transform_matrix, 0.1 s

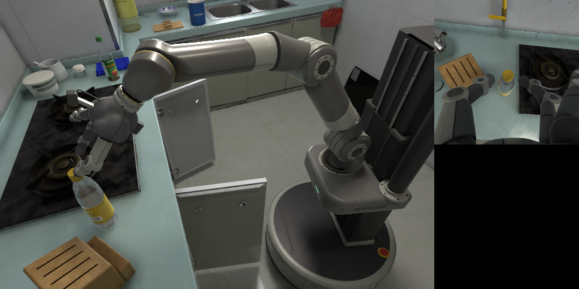R 827 215 1070, 74 19 -64, 27 -96 3, 48, tips 0 -37 176, 30 125 157, 0 34 178, -30 124 157. Base. Camera 508 660 1480, 1 -74 -68, -100 6 -8
matrix: 0.615 0.269 0.741 0.827 0.197 -0.963 0.186 0.215 0.764 0.032 -0.645 1.070; gripper: 0.048; thumb: 0.000 -0.037 0.176; index: 0.030 0.125 0.157; middle: 0.000 0.034 0.178; ring: -0.030 0.124 0.157
base: 0.000 0.000 0.000

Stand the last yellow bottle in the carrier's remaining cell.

matrix: 0.610 0.273 0.744 0.842 0.201 -0.961 0.188 0.216 0.767 0.035 -0.641 1.051; thumb: 0.000 -0.036 0.176; index: 0.030 0.124 0.158
